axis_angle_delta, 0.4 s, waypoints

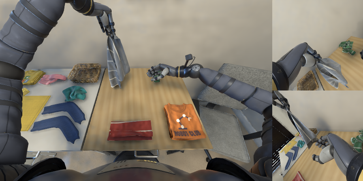R 526 -86 1031, -32 85 -41, 94 35 0, 36, tips 15 21 124, 21 73 125, 4 72 125, -13 73 122, -27 75 109. L 615 114 1224, 17 -18 -97, -94 27 -22, 0, tips 13 -43 125, 22 -50 126, 4 -50 126, -13 -47 122, -28 -49 110. Base. Head 0 52. Camera 125 0 1410, 62 0 -79, 0 -100 0

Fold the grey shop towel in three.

right position: -0.1 1.0 1.0; rotation: 0.93 0.37 0.08 6.6; gripper: 3.6; thumb: 0.0 0.0 0.0; index: 0.0 0.0 0.0; ring: 0.0 0.0 0.0
left position: -3.8 -0.4 3.7; rotation: -0.06 0.17 -0.98 7.7; thumb: 0.3 -2.3 -0.9; index: -0.2 1.3 -0.6; middle: 0.1 0.6 -0.3; ring: 0.0 0.0 0.0; little: 0.0 0.0 0.0
base: 0.0 0.0 0.0
head: -0.1 0.0
